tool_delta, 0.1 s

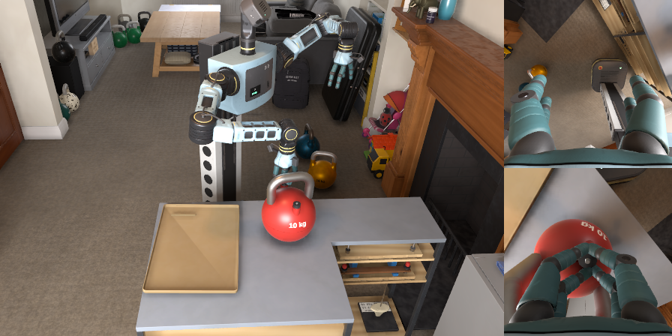R 143 958 1340, 0 100 0, 70 0 71, 0, tips 20 -4 130, 19 5 131, -19 8 132, -19 1 126. L 408 733 1800, 0 100 0, -60 0 -80, 112, tips 19 66 131, 19 -66 131, -19 -66 131, -19 66 131. Base. Camera 1158, 1 56 83, 100 -2 0

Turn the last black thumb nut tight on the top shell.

R500500498500500492500t499494500i500502498m500499497r500491503 L500500500500500500500 B500500500
